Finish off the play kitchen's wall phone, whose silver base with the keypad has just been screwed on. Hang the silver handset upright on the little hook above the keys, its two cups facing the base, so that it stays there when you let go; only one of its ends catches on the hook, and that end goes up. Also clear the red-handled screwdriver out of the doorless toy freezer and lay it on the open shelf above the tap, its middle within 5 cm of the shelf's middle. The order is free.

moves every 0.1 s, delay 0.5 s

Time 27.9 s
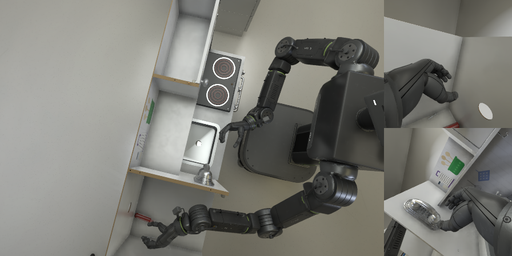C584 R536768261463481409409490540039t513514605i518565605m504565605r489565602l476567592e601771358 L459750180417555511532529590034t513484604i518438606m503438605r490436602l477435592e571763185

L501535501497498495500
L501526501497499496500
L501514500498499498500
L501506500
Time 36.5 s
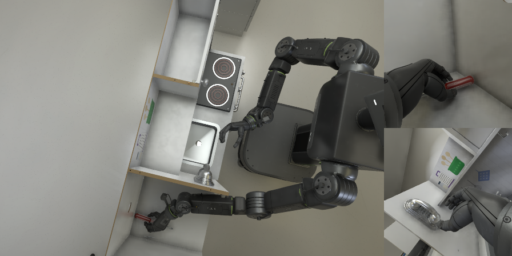C584 R536768261463480409409490540039t513514605i518565605m504565605r489565602l476567592e601771358 L452801178431572495530535589019t513477604i518447605m503445605r490448603l476449592e564766200

hold
hold
L501498501
L501495501
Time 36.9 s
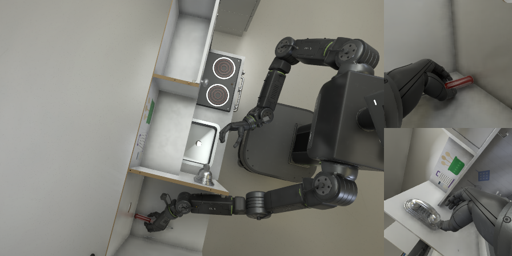C584 R536768261463480409409490540039t513514605i518565605m504565605r489565602l476567592e601771358 L451801178431572495530535589018t514477604i517446606m503445605r489448603l476449592e563766200

L501488501
L501479500t500486496i500510497m501505499
L502464500500501501500t500489497i500509497m501504499
L504450499e506496483
L507437498500502502500t500486496m500505498
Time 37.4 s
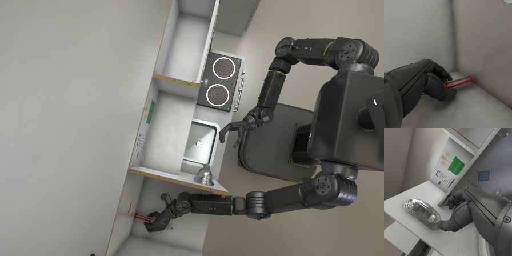C584 R536768261463480409409490540039t513514605i518565605m504565605r489565602l476567592e601771358 L451801178431572495531535589018t514476604i517446606m503445605r490449603l476449592e564767200

L510429498501503502500t501484495i500510497
L512424499501505503500t501482494i500511497m500506498
L513422501501506503500e503487474
L514423503500508504500e502484473
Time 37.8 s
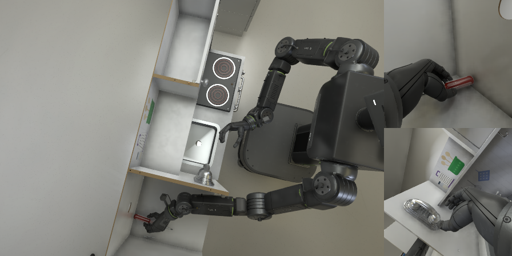C584 R536768261463480409409490540039t513514605i518565605m504565605r489565602l476567592e601771358 L452795178431572496530535589019t514477604i517446606m504445606r490452602l476449592e565767199

L515423506500509505500i499511496e500483474
L517424509499510506500e500482477
L519425513499511506500e499482479
L522427519498513507500e499482481
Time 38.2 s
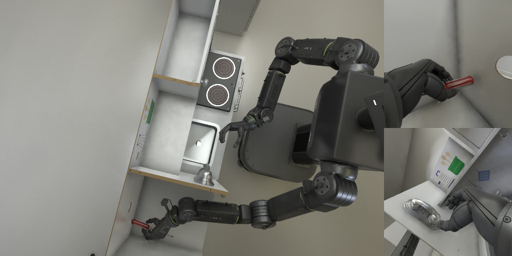C584 R536768261463480409409490540039t513514605i518565605m504565605r489565602l476567592e601771358 L454773177429570498532535588018t513477604i518447605m503445605r490452602l476449592e567765191

L524430524497514508500e499484483
L526434531496515510500e500486485
L528438536495515511500e499487488
L531443541495516512500e499489491
